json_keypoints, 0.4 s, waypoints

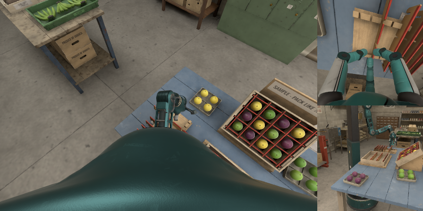R 438 -100 114, -1 -1 -100, -47 88 0, 18, tips 0 -17 153, 15 9 153, -15 9 152. Base. Camera 94 -1 868, 47 -1 -88, -1 -100 0
{"arm": {"points": [439.0, -98.6, 233.8, 447.0, -116.2, 113.9, 429.2, -83.0, 113.7], "thumb": [0.0, -16.9, 152.5], "index": [14.9, 8.6, 152.5], "middle": [-15.0, 8.6, 152.4]}, "base": [0.0, 0.0, 0.000]}

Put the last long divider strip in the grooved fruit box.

{"arm": {"points": [427.6, -76.4, 209.1, 440.8, -89.6, 89.1, 413.9, -63.1, 89.1], "index": [14.3, 8.0, 151.9], "middle": [-14.8, 8.8, 152.4]}, "base": [-0.1, 0.0, 0.000]}
